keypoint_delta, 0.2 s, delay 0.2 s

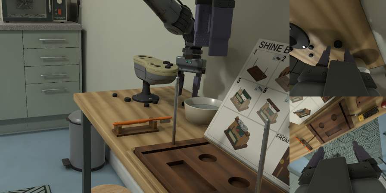R 112 76 589, 0 100 0, 8 0 -100, 94. L 158 321 1151, -8 98 -15, 89 0 -45, 46. Base. Camera 367, 1 28 96, 100 -4 0

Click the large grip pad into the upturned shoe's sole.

R500500500 L500524501 B500500500
